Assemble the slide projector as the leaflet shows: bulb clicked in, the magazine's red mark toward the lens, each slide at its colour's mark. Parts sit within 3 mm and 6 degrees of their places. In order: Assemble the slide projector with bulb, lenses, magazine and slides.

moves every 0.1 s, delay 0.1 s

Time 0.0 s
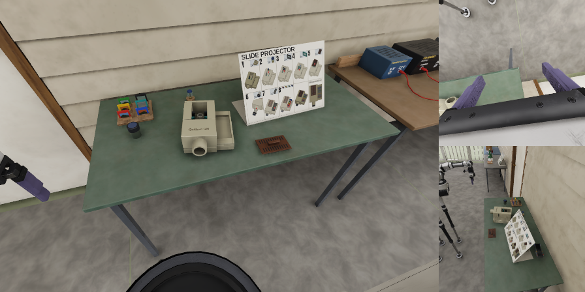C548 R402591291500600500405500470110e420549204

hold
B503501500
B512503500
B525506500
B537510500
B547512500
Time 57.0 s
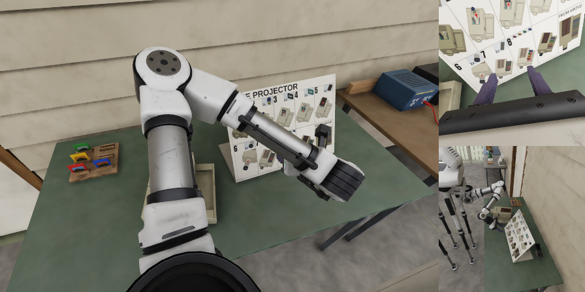C548 R551618346494563577600500507057e477548329

B513457501
B513458500
B512459500
B511460500
B511462500
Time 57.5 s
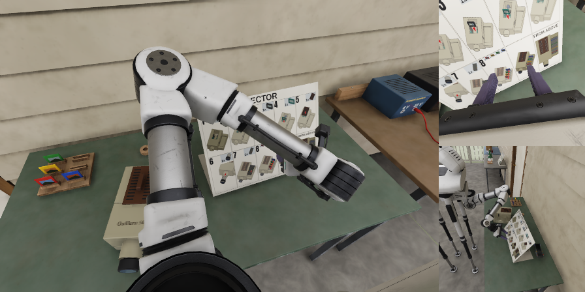C548 R551618346494563577600500507057e477548329

B511464500
B510466500
B509467500
B509469501
B509472501
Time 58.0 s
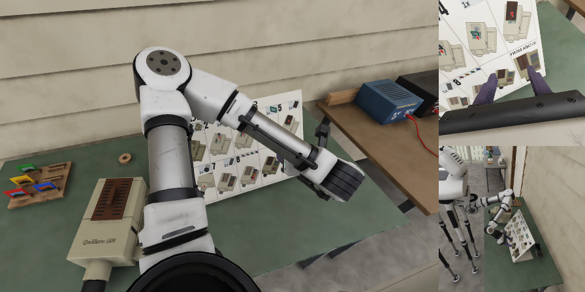C548 R551618346494563577600500507057e476548329

B508475500
B507477500
B506479500
B505482500
B504485500
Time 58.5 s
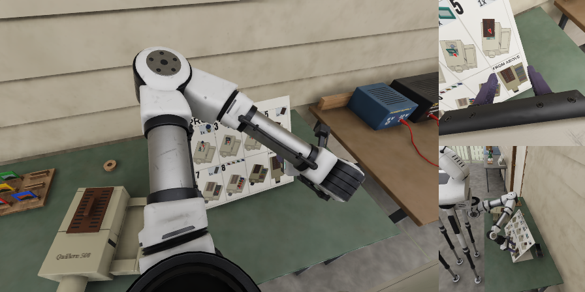C548 R551618346494563577600500507057e476548329

B503488500
B503490500
B502493500
B501496500
hold
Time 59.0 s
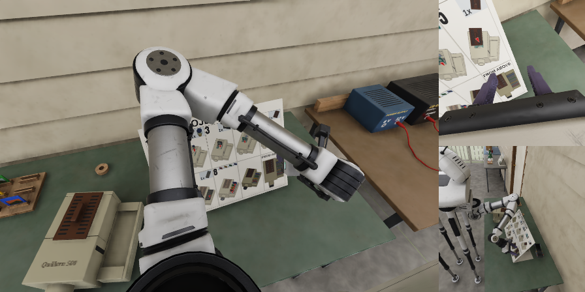C548 R551618346494563577600500507057e475548328

hold
hold
hold
R500488500500499499460
R499473501499498498460
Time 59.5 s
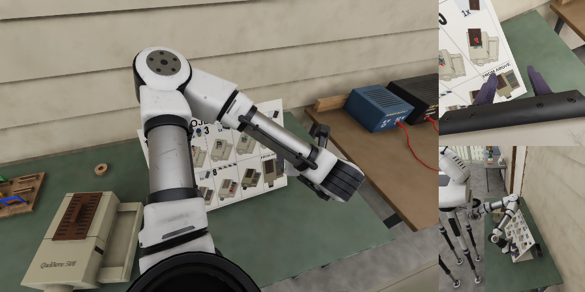C548 R551616346494563577600499508057e475547328

R498457504495494493460
R497447507492489487500
R494444513489484483462
R490447519488481482500e475498489
R486452527487479482500e479500491
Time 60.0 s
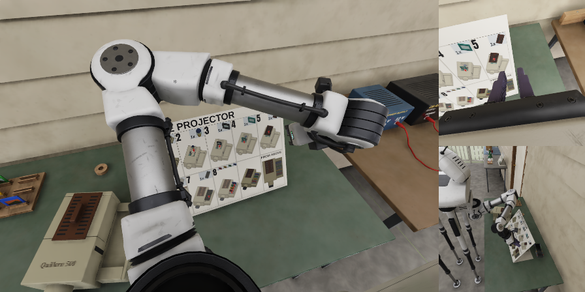C548 R549590350495575565593480531012e462543322

R483459534487478482500
R479470542487476483500
R477481548486476485500
R475491551486475486500e500510504
R475499552487475488500e504510506
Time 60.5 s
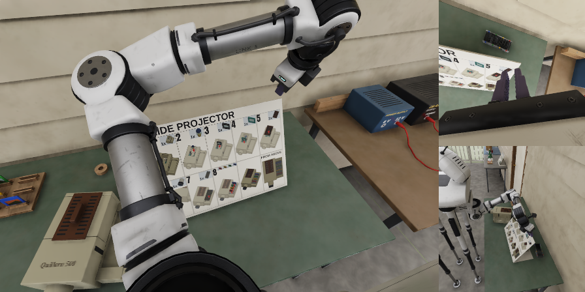C548 R538575372497591542562469572012e457548321

R475508551487474490500e510511509
R476517550487474491500e514513511
R477527546487473492500e516517512
R480537539487473493500e517521513
R484548530487473495500e517525513
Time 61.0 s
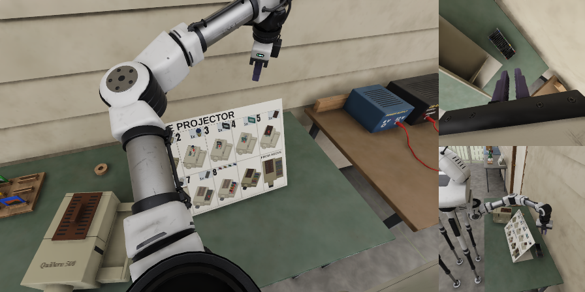C548 R526585397500599516516484597012e464556327

R489554522488474497500e518527513
R493555514490479499500e513527509
R497551507494486500500e506526506
R499538503497493500500e502518503
R500525501
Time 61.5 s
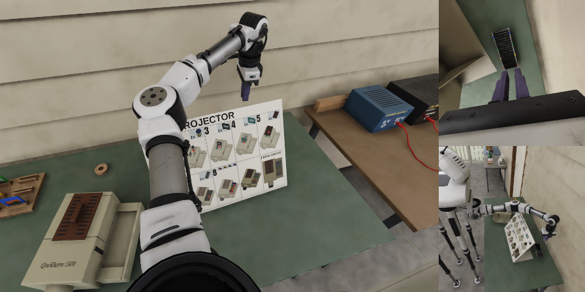C548 R522611404500600500483500599012e470569332

R500512500
hold
hold
hold
Re499494499
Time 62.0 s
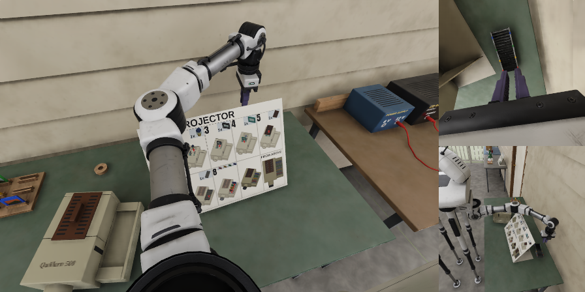C548 R522614404500600500483500599012e469570332

Re500481498
Re501471496
R499499500e502470495
Re505470495
Re508471495
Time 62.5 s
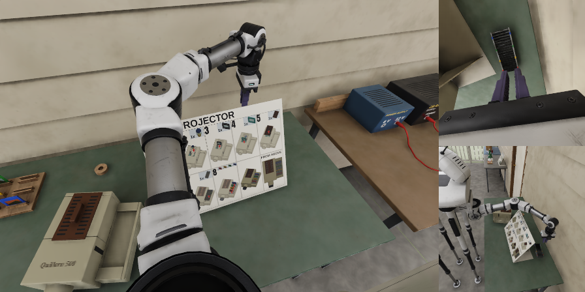C548 R522614404500600500483500599012e470560330

Re510471494
Re511473494
R499499500e513475494
R499500500e515477494
Re517478494
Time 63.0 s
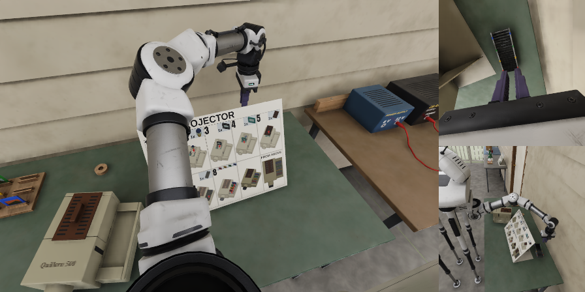C548 R522614404500600500483500599012e477543327

Re518480494
R500499500e517483495
R499499500e511490497
hold
hold
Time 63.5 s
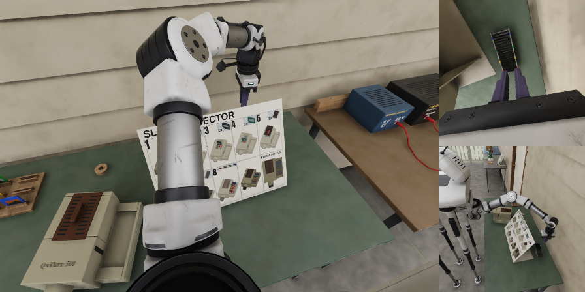C548 R522614404500600500483500599012e483537325

hold
R499511501
R498524502e492517508
R498537504e487529512
R498543504500499500500e485536513
